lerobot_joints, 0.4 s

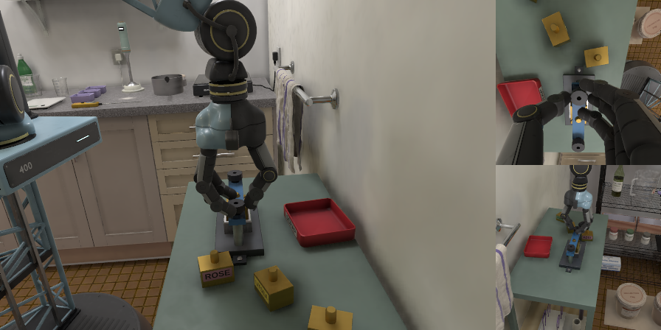R joints 55 44 61 108 -46 57 -166, 673 -128 111, 0 -1 -100, -98 -21 0, 29, tips 0 -25 176, 30 10 174, 0 27 179, -30 10 174. Torso joints 477. Camera 819 -663 403, -21 90 -38, 98 20 -5
{"j1.pos": 55.4, "j2.pos": 43.9, "j3.pos": 60.8, "j4.pos": 107.7, "j5.pos": -46.4, "j6.pos": 57.2, "j7.pos": -165.9, "grip.pos": 19, "thumb_x.pos": 0.0, "thumb_y.pos": -25.2, "thumb_z.pos": 176.4, "index_x.pos": 30.3, "index_y.pos": 10.0, "index_z.pos": 174.4, "middle_x.pos": 0.0, "middle_y.pos": 27.2, "middle_z.pos": 179.2, "ring_x.pos": -30.3, "ring_y.pos": 10.0, "ring_z.pos": 174.5, "t1.pos": 477.3}

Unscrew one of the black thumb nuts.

{"j1.pos": 55.6, "j2.pos": 44.1, "j3.pos": 60.9, "j4.pos": 107.9, "j5.pos": -46.6, "j6.pos": 57.2, "j7.pos": -164.7, "grip.pos": 27, "thumb_x.pos": 0.0, "thumb_y.pos": -32.8, "thumb_z.pos": 175.2, "index_x.pos": 30.3, "index_y.pos": 26.0, "index_z.pos": 176.4, "middle_x.pos": 0.0, "middle_y.pos": 35.2, "middle_z.pos": 178.2, "ring_x.pos": -30.3, "ring_y.pos": 26.1, "ring_z.pos": 176.4, "t1.pos": 477.9}
